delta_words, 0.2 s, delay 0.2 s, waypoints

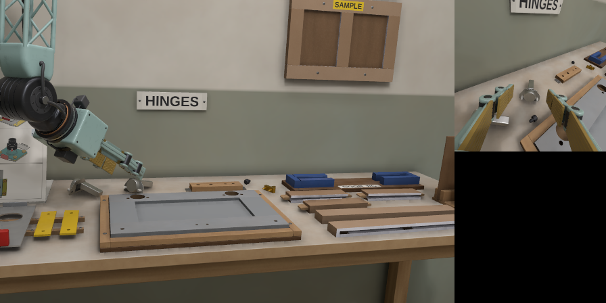R -248 303 1125, 38 57 73, 89 -1 -46, 82. Camera 377, 1 21 98, 100 -5 0

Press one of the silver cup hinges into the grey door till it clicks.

R right 11 down 20 away 17 tipleft 1
